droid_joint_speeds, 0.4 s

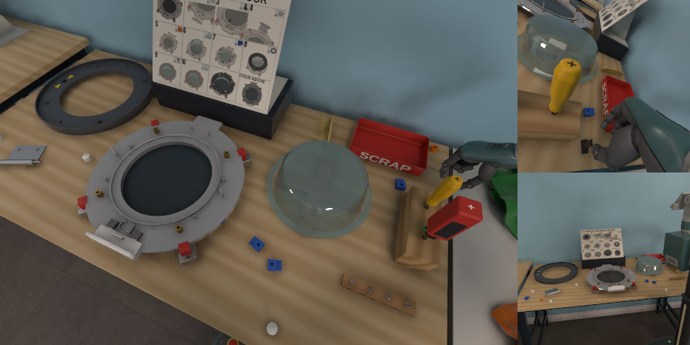R joints 79 70 -99 65 134 -58 -71, 534 -434 902, -7 6 -100, 65 76 0, 16, tips 15 25 124, 15 68 125, 6 43 74, -10 40 66, -22 39 60. Torso joints 730. Base. Camera 124 3 1440, 56 8 -82, 13 -99 0

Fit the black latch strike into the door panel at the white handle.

[-0.08, 0.05, 0.00, 0.00, 0.08, 0.20, 0.45, 0.83, 0.000, 0.000, 0.000, 0.000, 0.000, 0.000, 0.000, 0.000, 0.000, 0.000, 0.000, 0.000, 0.000, 0.000, 0.000, 0.000, 0.000, 0.000, 0.000]
